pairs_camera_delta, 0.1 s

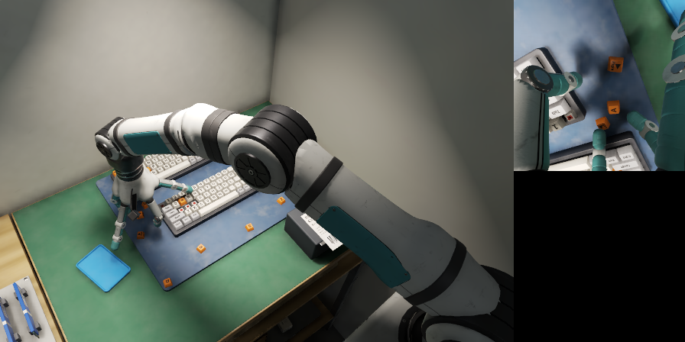R -276 102 1026, 2 67 74, -73 -50 47, 74, tips 0 -45 147, 111 -36 131, 26 36 146, -27 36 147, -113 -36 129. Base. Camera 895, 5 -65 -75

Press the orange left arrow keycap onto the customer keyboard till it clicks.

position x=-4 y=+6 z=+4 rotation rx=+0.1 ry=-0.1 rz=+0.1 grip=+1 thumb thumb_x=+0 thumb_y=+0 thumb_z=+0 index index_x=+3 index_y=-1 index_z=-3 middle middle_x=+1 middle_y=+0 middle_z=+0 ring ring_x=+0 ring_y=+0 ring_z=+0 little little_x=+0 little_y=+0 little_z=+1 | base forward=+0 left=+0 turn_left=+0.0
